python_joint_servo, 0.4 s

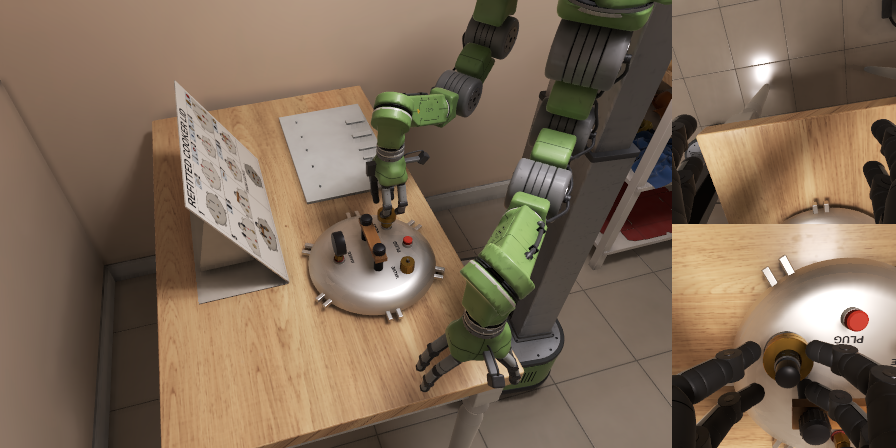R joints -43 -9 53 71 114 154 61, 384 81 887, 0 0 -100, -11 99 0, 33, tips 19 -24 146, 18 24 146, -18 24 146, -18 -24 146. L joints 52 -6 76 43 121 147 -117, 356 552 938, 0 -1 -100, 100 -8 0, 126, tips 18 74 147, 18 -74 147, -18 -74 147, -18 74 147. Torso joints 716. Base. Camera 613 937 1730, -8 -69 -72, -99 15 -3
right.servo_j([-0.743, -0.151, 0.924, 1.244, 1.995, 2.695, 1.056])
right.gripper.move(0.033)
right.move_thumb(0.019, -0.024, 0.146)
right.move_index(0.018, 0.024, 0.146)
right.move_middle(-0.018, 0.024, 0.146)
right.move_ring(-0.018, -0.024, 0.146)
left.servo_j([0.912, -0.106, 1.318, 0.745, 2.105, 2.570, -2.034])
left.gripper.move(0.126)
left.move_thumb(0.018, 0.074, 0.147)
left.move_index(0.018, -0.074, 0.147)
left.move_middle(-0.018, -0.074, 0.147)
left.move_ring(-0.018, 0.074, 0.147)
torso.move(0.716)
base.move(0.000, 0.000, 0.000)

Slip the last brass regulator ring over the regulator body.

right.servo_j([-0.569, -0.474, 1.347, 1.192, 1.845, 2.860, 0.733])
right.gripper.move(0.060)
right.move_thumb(0.019, -0.038, 0.146)
right.move_index(0.018, 0.038, 0.146)
right.move_middle(-0.018, 0.038, 0.146)
right.move_ring(-0.018, -0.038, 0.147)
